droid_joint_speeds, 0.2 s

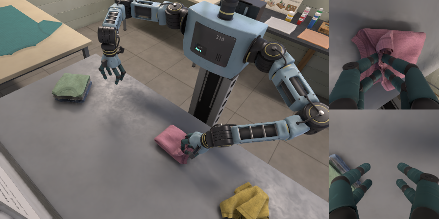R joints 75 76 -75 117 -93 91 119, 414 -321 136, 0 0 -100, -18 98 0, 49, tips 18 -33 131, 19 33 131, -19 33 131, -19 -33 131. L joints 64 63 -85 110 -83 54 -50, 425 148 36, 1 -52 -85, 3 -85 53, 0, tips 18 2 129, 19 -14 132, -19 -11 131, -19 6 133. Torso joints 678. Base. Camera 888 328 787, -56 -38 -74, -64 77 9

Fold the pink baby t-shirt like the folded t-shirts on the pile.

[0.00, 0.00, 0.00, 0.00, 0.00, 0.00, 0.00, 0.56, 0.000, 0.000, 0.000, 0.000, 0.000, 0.000, 0.000, 0.000, 0.000, 0.000, 0.000, 0.000, 0.08, -0.05, -0.03, 0.03, -0.17, 0.14, 0.20, 0.69, 0.000, 0.180, 0.043, 0.000, -0.228, 0.089, 0.000, -0.225, 0.084, 0.000, 0.258, 0.100, 0.000, 0.000, 0.000, 0.00]
